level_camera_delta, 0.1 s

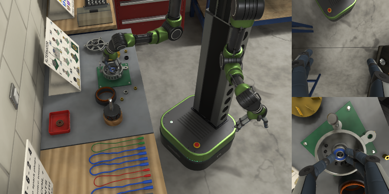R -240 1368 1408, 1 100 -1, 93 -1 -36, 22, tips 0 -20 145, 12 20 147, -12 19 147. L 493 1339 938, 0 100 0, 100 0 6, 126, tips 0 75 145, 12 -74 147, -12 -74 147. Base. Camera 1439, -2 76 65, 100 3 0

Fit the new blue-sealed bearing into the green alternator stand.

R502502499500500500485t500519492i500486494m500484494 L500500500 B500500500
